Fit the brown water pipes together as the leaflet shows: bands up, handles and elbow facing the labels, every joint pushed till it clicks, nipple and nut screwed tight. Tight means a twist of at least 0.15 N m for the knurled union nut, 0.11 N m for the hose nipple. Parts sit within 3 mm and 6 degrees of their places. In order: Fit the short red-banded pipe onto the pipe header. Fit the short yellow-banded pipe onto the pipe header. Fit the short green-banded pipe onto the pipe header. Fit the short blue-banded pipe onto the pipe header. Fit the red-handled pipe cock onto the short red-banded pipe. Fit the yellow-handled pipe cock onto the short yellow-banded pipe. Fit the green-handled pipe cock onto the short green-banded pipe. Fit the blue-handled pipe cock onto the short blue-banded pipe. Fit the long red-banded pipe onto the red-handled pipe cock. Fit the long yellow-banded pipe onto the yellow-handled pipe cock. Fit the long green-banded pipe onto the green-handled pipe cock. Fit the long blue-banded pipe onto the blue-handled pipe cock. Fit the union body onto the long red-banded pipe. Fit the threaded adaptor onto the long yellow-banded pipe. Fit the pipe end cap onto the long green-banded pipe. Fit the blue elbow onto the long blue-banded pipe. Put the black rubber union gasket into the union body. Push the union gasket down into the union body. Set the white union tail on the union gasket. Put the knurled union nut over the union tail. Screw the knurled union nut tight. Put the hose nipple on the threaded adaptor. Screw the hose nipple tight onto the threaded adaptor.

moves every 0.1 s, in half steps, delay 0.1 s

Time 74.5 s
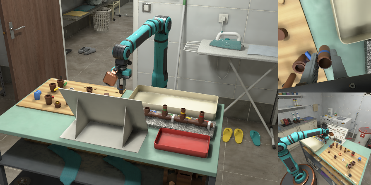C527 R481710666499600500594501467024

R606478388
R606478388
R604480389
R604486392
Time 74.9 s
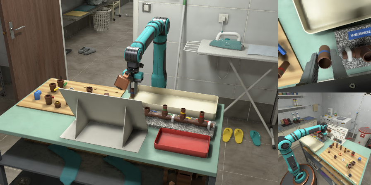C527 R498707648499600500594501467024

R597494400
R576506422
R553516445
R528516472
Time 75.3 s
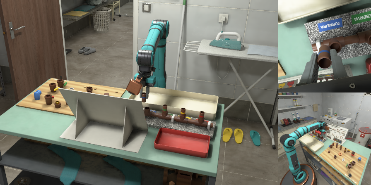C527 R513706633499600500594501467024

hold
hold
hold
hold
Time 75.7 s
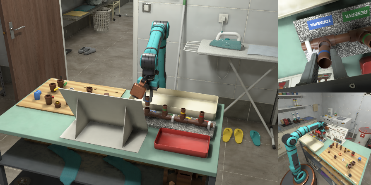C527 R515708630500600500594500467024

hold
hold
R499496503
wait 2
R498510505
R498522505
R498532505
